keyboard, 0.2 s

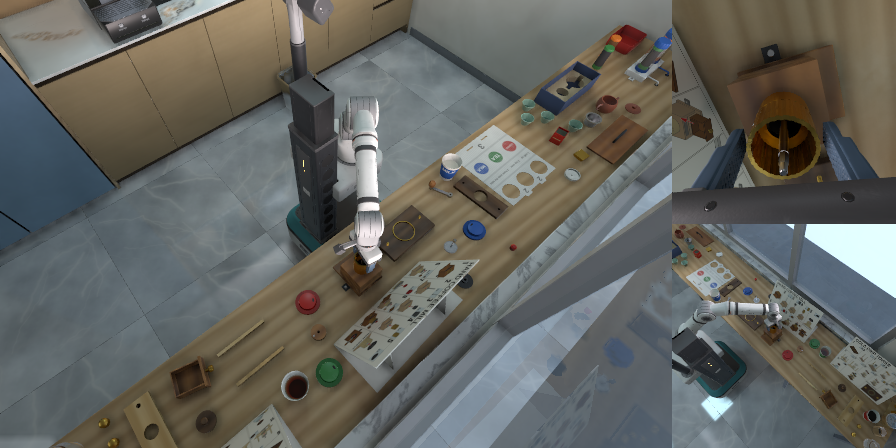R 94 1074 488, 0 100 0, -49 0 87, 68. Base. Camera 1212, 1 87 50, 100 -1 0

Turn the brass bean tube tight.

> x40
